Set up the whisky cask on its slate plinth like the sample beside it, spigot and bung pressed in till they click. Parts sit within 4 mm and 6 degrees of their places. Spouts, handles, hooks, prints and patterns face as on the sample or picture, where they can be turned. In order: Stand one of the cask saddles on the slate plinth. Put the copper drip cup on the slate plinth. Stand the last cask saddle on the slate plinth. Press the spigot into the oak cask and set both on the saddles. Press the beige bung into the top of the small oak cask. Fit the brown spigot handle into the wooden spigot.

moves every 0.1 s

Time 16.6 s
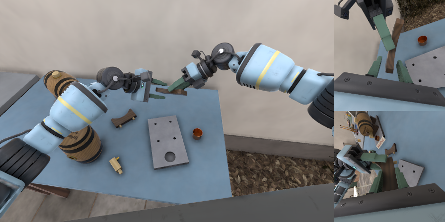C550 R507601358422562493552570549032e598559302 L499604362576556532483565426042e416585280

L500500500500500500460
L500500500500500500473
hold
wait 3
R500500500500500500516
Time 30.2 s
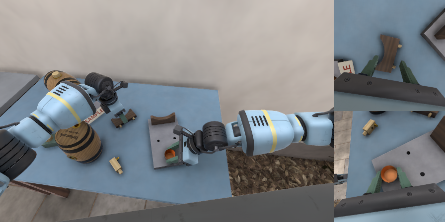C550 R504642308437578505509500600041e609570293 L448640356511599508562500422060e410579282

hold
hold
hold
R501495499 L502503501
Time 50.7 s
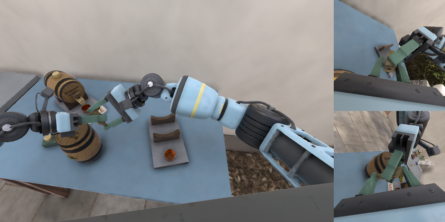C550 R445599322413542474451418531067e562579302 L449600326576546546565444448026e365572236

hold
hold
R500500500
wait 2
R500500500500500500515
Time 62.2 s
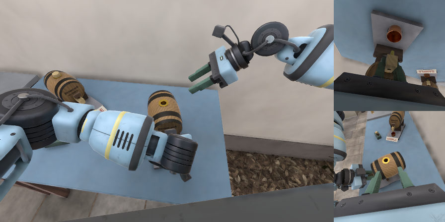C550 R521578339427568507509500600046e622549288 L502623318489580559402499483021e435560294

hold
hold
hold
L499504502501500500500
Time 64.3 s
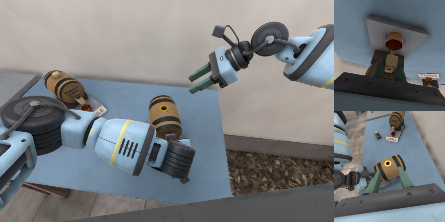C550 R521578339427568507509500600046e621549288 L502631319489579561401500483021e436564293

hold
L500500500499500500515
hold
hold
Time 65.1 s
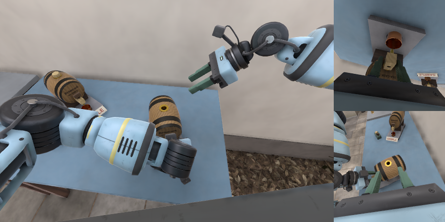C550 R521578339427568507509500600046e621549288 L502628317489580560402499482036e436563294

L503474483500500500500
L500474484501499500511
L493480488500497497500
L485486495498494494500
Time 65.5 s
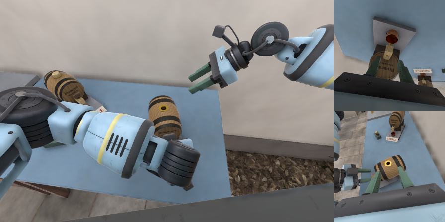C550 R521578339427568507509500600046e621549288 L501618311490580559402503479047e434559295

L475491500497491492500
L469494503497489489500
L466495504496487487500
L464495504495487487500
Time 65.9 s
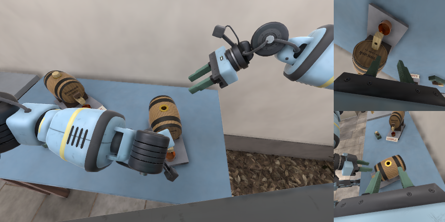C550 R521578339427568507509500600046e621549288 L487615312494585553409518462047e418559292

L464494504495487488500
L465494504496487488500
L465494505496487487500
L465494504496488487500
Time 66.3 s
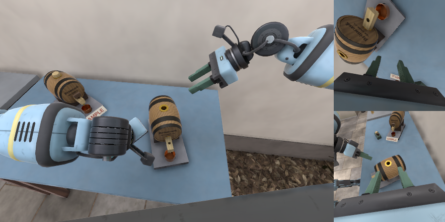C550 R521578339427568507509500600046e621549288 L472612314501588547423531444047e397559283

L464494504496487488500
L464494504496487488500
L465494505495487487500
L466494505495487487500
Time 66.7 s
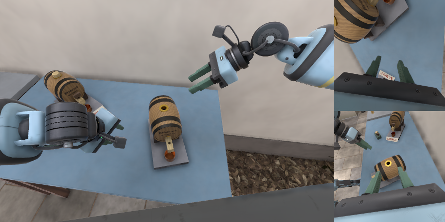C550 R521578339427568507509500600046e622549288 L456610315510590542443540428047e380558269

L465495505496487487500
L465496504496487488500
L465498504496487488500
L465501505496488487500
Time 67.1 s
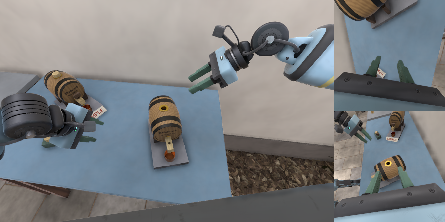C550 R521578339427568507509500600046e621549288 L441608317520590539468544416047e368557253

L465504505496488487500
L465506505496487487500
L466509505495487487500
L466512505495487488500e491494477
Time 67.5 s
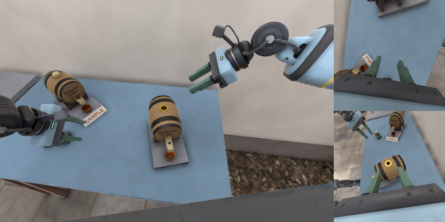C550 R521578339427568507509500600046e622549288 L425611319530588538494542409047e362556240

L465513505496487488500
L465513505496487487500
L465514505496487487500
L466514506496488487500
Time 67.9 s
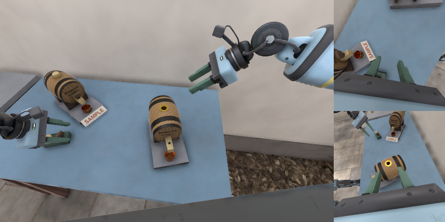C550 R521578339427568507509500600046e622549288 L410617322539583540520535408047e360554232

L466514506496488487500
L465514506496487487500
L464514505495487487500
L466513505495487488500
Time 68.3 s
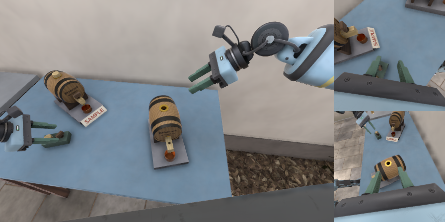C550 R521578339427568507509500600046e622549288 L394623324547577543543522412047e359556229

L466513506496487488500
L466514506496487487500
L467513505496488488500
L470511505496489489500
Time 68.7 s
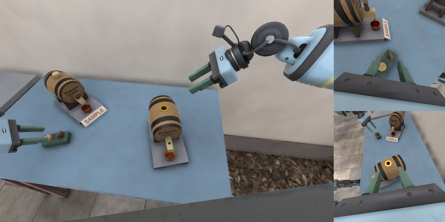C550 R521578339427568507509500600046e622549288 L379629326552571547562507422047e360560230

L476509504497491491500
L483507503498493494500
L491503502499496497500
hold
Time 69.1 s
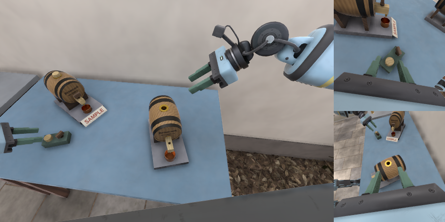C550 R521578339427568507509500600046e622549288 L373631328554568550568500427047e361563232

hold
hold
hold
L504509502
L508518504
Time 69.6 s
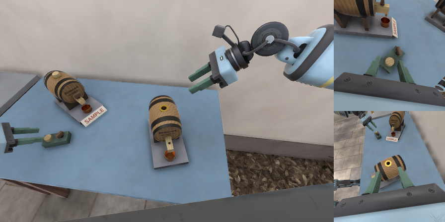C550 R521578340427568507509500600046e621549289 L373632328553568550568500427047e362564233

L510520505e505508510
L508516504500501501500
L505509503
hold
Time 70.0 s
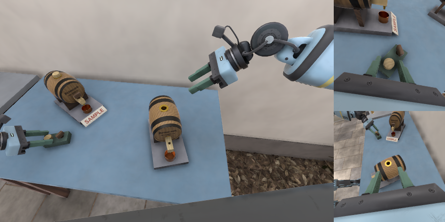C550 R521579340427568507509500600046e621549288 L377640330553568550568500426047e364567236

hold
L500500500500500500460
L500500500500500500460
L500500500500500500460
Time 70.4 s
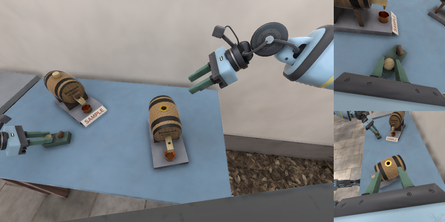C550 R521579340427568507509500600046e621549288 L377640330553568550568501426028e364567236

L500500500500500500471
hold
hold
L500491500
L500482500
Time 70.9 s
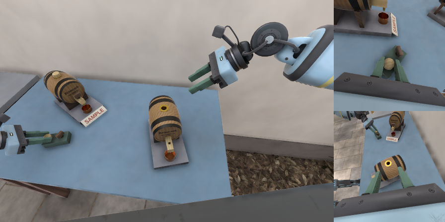C550 R521579340427568507509500600046e621549288 L377637330553568550568501426028e363567236

L501477500
L505479500
L516482501500502500500
L527485502500505500500
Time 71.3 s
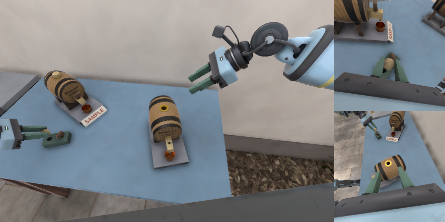C550 R521579340427568507509500600046e621549289 L382629330554568549566501425028e361562233

L539485503500506500500
L548485503500507500500
L551484504500508499500
L551485504500508499500
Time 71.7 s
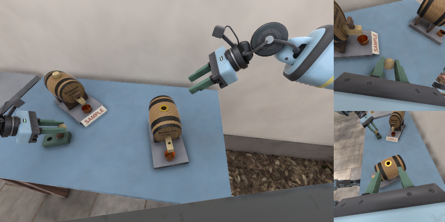C550 R521579340427568507509500600046e621549289 L403622332560568542558500418028e362561235

L551484504500508500500e503495514
L551484503500508500500
L551484503500508500500
L550485503500507500500
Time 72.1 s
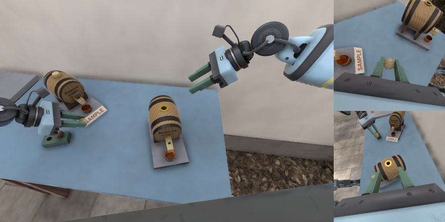C550 R521578339427568507509500600046e621549288 L425615333564568535548500412028e364559243

L550485503500507500500
L551484503500508500500
L551484504500508500500
L550485504500507499500e516497529
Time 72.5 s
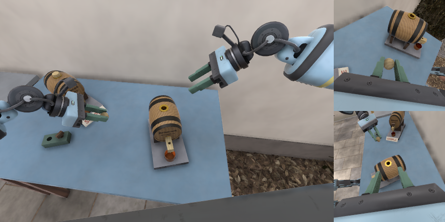C550 R521578339427568507509500600046e621549288 L448608335568568527537500407028e369560254

L550485503500507499500
L550484503500508500500
L551484503500508500500
L549485503500507500500
